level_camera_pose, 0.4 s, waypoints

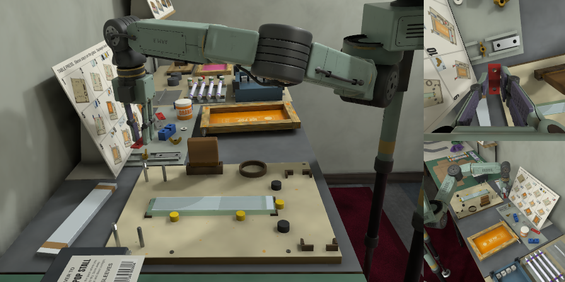R -199 352 824, 0 100 1, 95 0 -30, 23. Base. Camera 454, -3 42 91, 100 7 0
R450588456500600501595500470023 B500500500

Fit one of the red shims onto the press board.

R451585438500600500598500522014
